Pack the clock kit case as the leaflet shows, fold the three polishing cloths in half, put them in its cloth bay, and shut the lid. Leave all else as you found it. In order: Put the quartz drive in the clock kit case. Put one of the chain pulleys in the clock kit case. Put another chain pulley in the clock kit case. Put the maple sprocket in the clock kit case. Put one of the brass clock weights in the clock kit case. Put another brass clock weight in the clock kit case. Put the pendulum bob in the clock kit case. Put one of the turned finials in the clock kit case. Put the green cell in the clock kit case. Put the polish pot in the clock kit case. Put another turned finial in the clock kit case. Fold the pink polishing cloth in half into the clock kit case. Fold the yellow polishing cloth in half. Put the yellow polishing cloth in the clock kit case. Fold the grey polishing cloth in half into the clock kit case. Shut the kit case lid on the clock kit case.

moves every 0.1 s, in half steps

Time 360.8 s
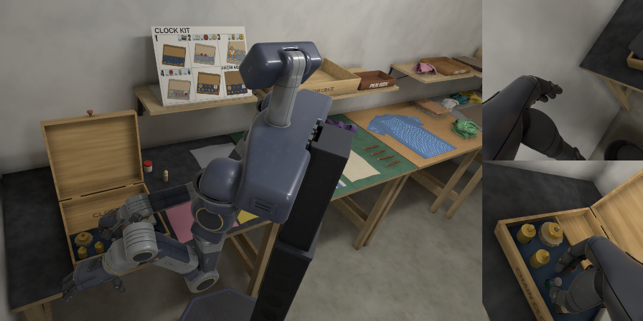C536 R425730437502600503411500546023t515528624i524565625m507566626r490540566l478539560e505696475 L437699371500600501600500506096t515512623i521394624m504394625r487393622l472396602e500708397

R502456500e484490502
R504458501
R502464500
R502476502
hold
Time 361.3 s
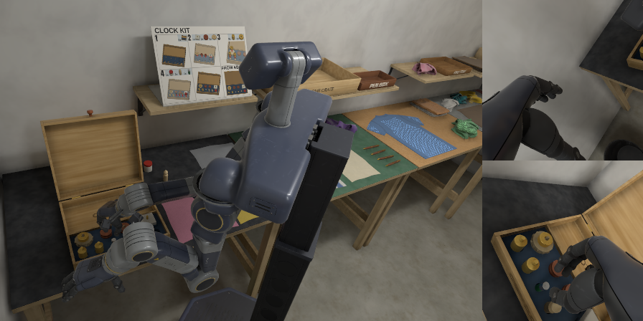C536 R425720437502600503411500546023t515528624i524565625m507566626r490540566l478539560e502694475 L437699371500600501600500506096t515512623i521394624m504394625r487393622l472396602e500708397

hold
hold
R502498500
hold
R502498498
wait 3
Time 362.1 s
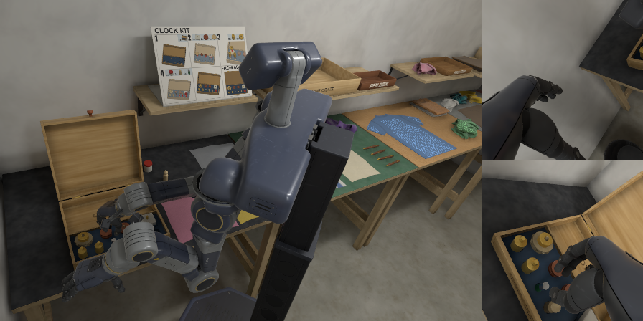C536 R425720437502600503411501546023t515528624i524565625m507566626r490540566l478539560e502694474 L437699371500600501600500506096t515512623i521394624m504394625r487393622l472396602e500708397

R508498515t500492500i500509500m499508500
R515496533500502500500t500485500i500516500m499515500
R523494550500504500500
R529494561498506502500
R534494570498506502500
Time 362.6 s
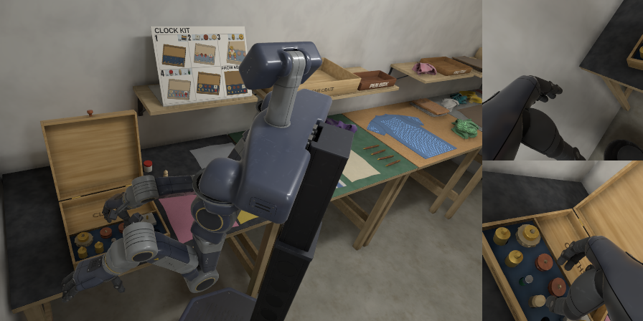C536 R429719446502600503413500549052t515514624i524581625m506580626r490540566l478539560e507698479 L437699371500600501600500506096t515512623i521394624m504394625r487393622l472396602e500708397

R533492572500506502500
R533492572500506500500
R533494572498508500500
R533494574498508502500
R533494574500506502500
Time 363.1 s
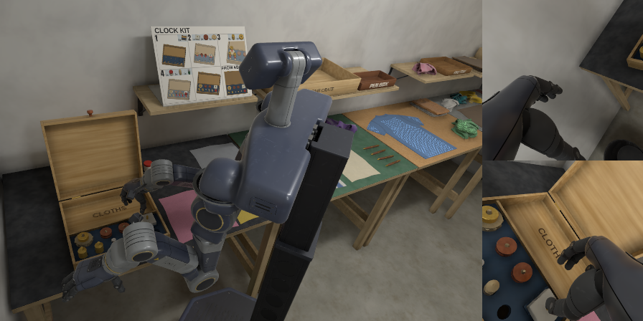C536 R438717466501600501416500554053t515513624i524581625m506581626r490540566l478539560e519704487 L437699371500600501600500506096t515512623i521394624m504394625r487393622l472396602e500708397

R531494574500506500500
R529496575500506500500
R525500577500506500500
R520502578500508500500
R514502577500508502500
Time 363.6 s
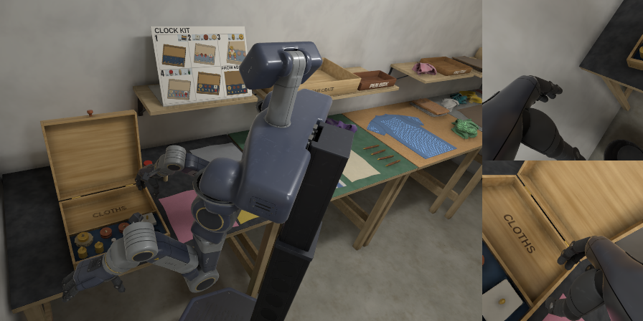C536 R445717487500600500419500559053t515513624i524581625m506581626r490540566l478539560e530707490 L437699372500600501600500506096t515512623i521394624m504394625r487393622l472396602e500708397

R512504577500506500500
R510506578500506500500
R508506578500506500500
R506508578500506500500
R502508579502506500500
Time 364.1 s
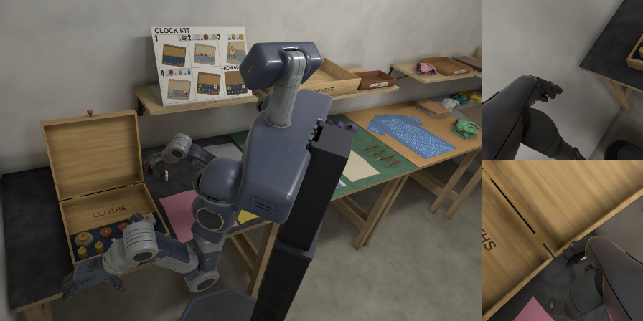C536 R447719508500600499423501564053t515513624i524581625m506581626r490540566l478539560e534708491 L437699372500600501600500506096t515512623i521394624m504394625r487393622l472396602e500708397

R498512579502506500500
R492516576
R485520573500502502500
R477522569500502502500
R470524566
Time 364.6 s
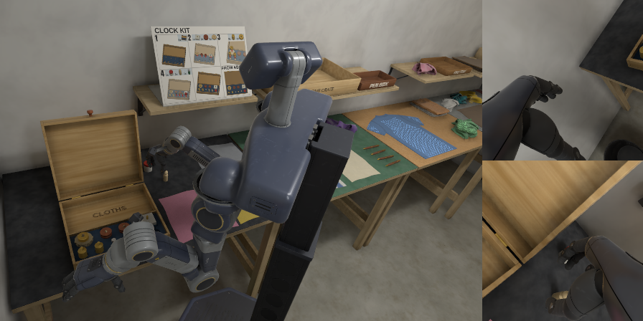C536 R443724528500600500425500566053t515513624i524581625m506581626r490540566l478539560e531707494 L437698372500600500600500506096t515512623i521394624m504394625r487393622l472396602e500708397

R466528564
R464526563
R464522561
R465516553
R469510544
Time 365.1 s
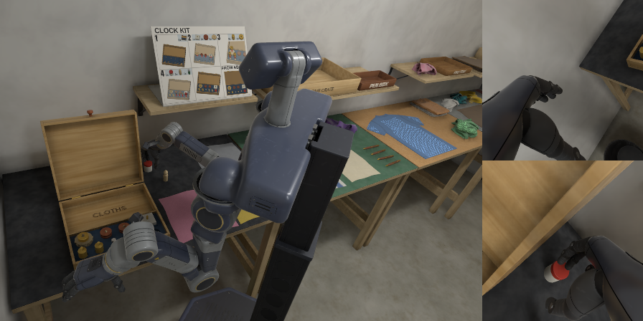C536 R433731545500600499425501566053t515513624i524581625m506581626r490540566l478539560e521704500 L437698372500600500600500506096t515512623i521394624m504394625r487393622l472396602e500708397

R477504531
R484502522
R492500511
R500500502
hold
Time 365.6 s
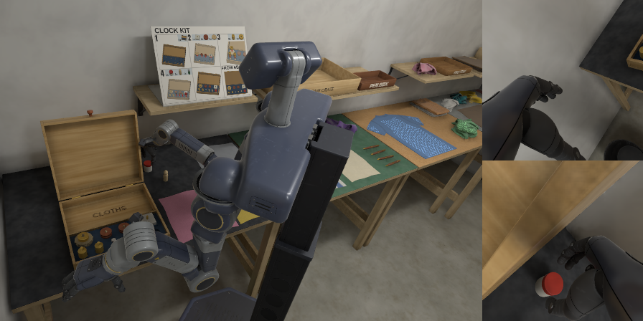C536 R429732551500600500425500566053t515513624i524581625m506581626r490540566l478539560e517702502 L437698372500600500600500506096t515512623i521394624m504394625r487393622l472396602e500708397

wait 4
R500500498
hold
hold
hold
R504508501
